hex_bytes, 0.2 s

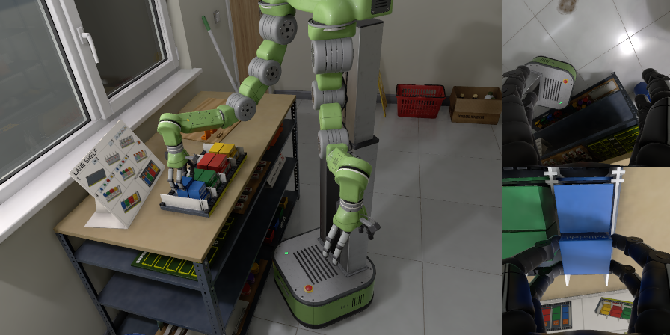R -355 842 1181, 0 100 -1, -32 -1 -95, 52, tips 18 -34 146, 18 34 146, -18 34 146, -18 -34 146. L 199 814 762, 0 100 0, -81 0 -58, 126, tips 18 74 147, 18 -74 147, -18 -74 147, -18 74 147. Base. Camera 957, -6 56 83, 99 10 0

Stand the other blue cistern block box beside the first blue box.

8017FE87E800800800B43800800800800800800800800800800800800800800800800800800000800800800800800800800800800800800800800800800
